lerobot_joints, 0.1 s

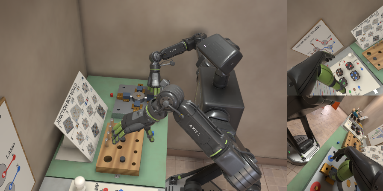R joints 109 89 -121 120 -60 66 106, 298 -302 108, 0 0 -100, -7 100 0, 39, tips 15 21 124, 24 74 125, 7 75 125, -10 40 65, -21 39 60. L joints 12 114 31 102 112 -89 24, 350 388 472, 0 0 -100, -100 0 0, 96, tips 15 12 123, 21 -106 124, 4 -106 125, -13 -107 122, -28 -104 102. Torso joints 422. Base. Camera 278 1019 1173, 6 -77 -63, -99 -10 3
{"right_j1.pos": 109.3, "right_j2.pos": 89.2, "right_j3.pos": -121.1, "right_j4.pos": 119.8, "right_j5.pos": -59.6, "right_j6.pos": 65.7, "right_j7.pos": 106.0, "right_grip.pos": 41, "right_thumb_x.pos": 15.4, "right_thumb_y.pos": 20.5, "right_thumb_z.pos": 123.9, "right_index_x.pos": 23.8, "right_index_y.pos": 74.5, "right_index_z.pos": 125.2, "right_middle_x.pos": 6.6, "right_middle_y.pos": 74.6, "right_middle_z.pos": 125.0, "right_ring_x.pos": -9.8, "right_ring_y.pos": 39.7, "right_ring_z.pos": 65.2, "right_little_x.pos": -21.1, "right_little_y.pos": 38.8, "right_little_z.pos": 59.6, "left_j1.pos": 12.3, "left_j2.pos": 114.2, "left_j3.pos": 30.5, "left_j4.pos": 102.5, "left_j5.pos": 112.2, "left_j6.pos": -88.8, "left_j7.pos": 23.7, "left_grip.pos": 100, "left_thumb_x.pos": 15.0, "left_thumb_y.pos": 12.0, "left_thumb_z.pos": 123.1, "left_index_x.pos": 21.1, "left_index_y.pos": -105.6, "left_index_z.pos": 124.2, "left_middle_x.pos": 4.0, "left_middle_y.pos": -106.2, "left_middle_z.pos": 125.3, "left_ring_x.pos": -12.6, "left_ring_y.pos": -106.9, "left_ring_z.pos": 121.5, "left_little_x.pos": -28.2, "left_little_y.pos": -104.4, "left_little_z.pos": 102.2, "t1.pos": 421.8, "forward.pos": 0.0, "left.pos": 0.0, "turn_left.pos": 0.0}

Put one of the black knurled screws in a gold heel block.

{"right_j1.pos": 107.2, "right_j2.pos": 75.5, "right_j3.pos": -119.6, "right_j4.pos": 116.0, "right_j5.pos": -54.5, "right_j6.pos": 64.3, "right_j7.pos": 102.2, "right_grip.pos": 38, "right_thumb_x.pos": 15.4, "right_thumb_y.pos": 19.5, "right_thumb_z.pos": 123.9, "right_index_x.pos": 23.8, "right_index_y.pos": 73.5, "right_index_z.pos": 125.2, "right_middle_x.pos": 5.6, "right_middle_y.pos": 74.6, "right_middle_z.pos": 125.0, "right_ring_x.pos": -9.8, "right_ring_y.pos": 39.7, "right_ring_z.pos": 66.2, "right_little_x.pos": -21.0, "right_little_y.pos": 39.5, "right_little_z.pos": 58.9, "left_j1.pos": 12.2, "left_j2.pos": 114.1, "left_j3.pos": 30.5, "left_j4.pos": 102.4, "left_j5.pos": 112.1, "left_j6.pos": -88.8, "left_j7.pos": 23.6, "left_grip.pos": 100, "left_thumb_x.pos": 15.0, "left_thumb_y.pos": 11.9, "left_thumb_z.pos": 123.1, "left_index_x.pos": 21.1, "left_index_y.pos": -105.6, "left_index_z.pos": 124.2, "left_middle_x.pos": 4.0, "left_middle_y.pos": -106.2, "left_middle_z.pos": 125.3, "left_ring_x.pos": -12.6, "left_ring_y.pos": -106.9, "left_ring_z.pos": 121.5, "left_little_x.pos": -28.2, "left_little_y.pos": -104.3, "left_little_z.pos": 102.2, "t1.pos": 421.8, "forward.pos": 0.0, "left.pos": 0.1, "turn_left.pos": 0.0}
